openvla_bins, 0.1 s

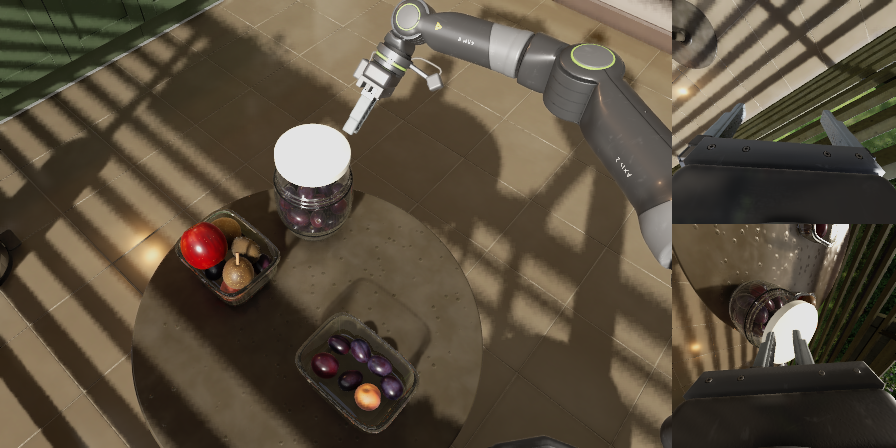R 31 -182 946, -50 78 38, -29 26 -92, 24. L -55 722 527, -2 56 83, 16 82 -55, 110. Camera 950, 2 -56 -83

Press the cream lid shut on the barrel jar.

124 129 126 138 128 118 56 128 128 128 128 128 128 255
